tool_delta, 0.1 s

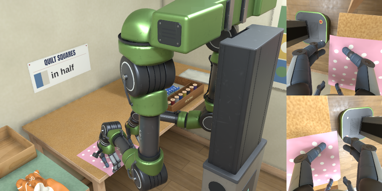R -67 944 1171, 12 99 -11, 75 -17 -64, 43, tips 0 -30 145, 12 31 146, -12 30 147. L -190 944 1028, 13 99 -11, -75 17 64, 43, tips 0 30 145, 12 -30 147, -12 -30 147. Base. Camera 965, -2 48 88, 100 4 0

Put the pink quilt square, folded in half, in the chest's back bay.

R500504502500500500511t500488502i500500500m500500500 L500499502501500500513t500513502i500500500m500500500 B500500500
